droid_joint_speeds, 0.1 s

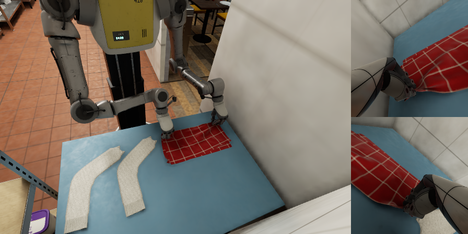R joints 30 13 -86 103 -3 -94 98, 415 63 881, -7 0 -100, 99 -7 -7, 0, tips 17 40 135, 25 52 135, 6 52 136, -11 51 132. L joints -10 13 -2 114 9 -70 8, 458 365 882, -7 -1 -100, -99 -7 7, 0, tips 16 -38 136, 25 -51 135, 6 -53 136, -11 -52 132. Torso joints 929. Base. Camera 872 -219 1642, -54 38 -75, 48 87 10

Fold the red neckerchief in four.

[-0.15, -0.05, -0.18, 0.00, -0.14, -0.04, 0.13, 1.00, 0.000, 0.000, 0.000, 0.000, 0.000, 0.000, 0.000, 0.000, 0.000, 0.000, 0.000, 0.000, -0.29, -0.01, 0.01, 0.09, 0.02, 0.19, -0.07, 1.00, 0.000, 0.000, 0.000, 0.000, 0.000, 0.000, 0.000, 0.000, 0.000, 0.000, 0.000, 0.000, 0.000, 0.000, 0.000, 0.00]
